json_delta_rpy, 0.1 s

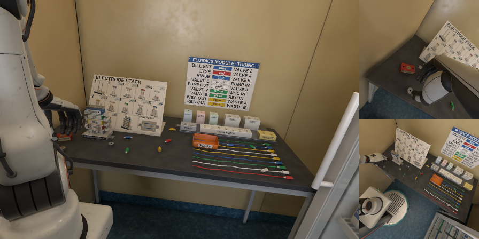R 450 226 82, 1 0 -100, 100 0 1, 36, tips 22 38 177, 30 95 178, 6 95 178, -18 107 173, -39 109 155. Base. Camera -233 -302 500, 92 4 -39, 8 -99 9

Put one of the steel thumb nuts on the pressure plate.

{"arm": {"position": {"x": -0.3, "y": -0.1, "z": -10.4}, "ring": {"ring_x": 0.0, "ring_y": -1.4, "ring_z": 0.0}, "little": {"little_x": 0.0, "little_y": -1.3, "little_z": 0.0}}}
